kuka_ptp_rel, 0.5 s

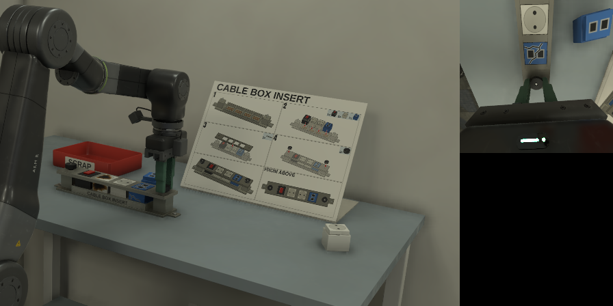R joints -42 26 75 0 79 -91, 464 281 916, 0 0 -100, 72 69 0, 24. Torso joints 263. Base. Camera 30 -1039 1352, 40 89 -24, 92 -39 8

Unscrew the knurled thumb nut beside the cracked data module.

PTP_REL {A1 0.03, A2 -0.04, A3 -0.01, A4 0.20, A5 0.04, A6 -59.12}
GRIP(35.1)
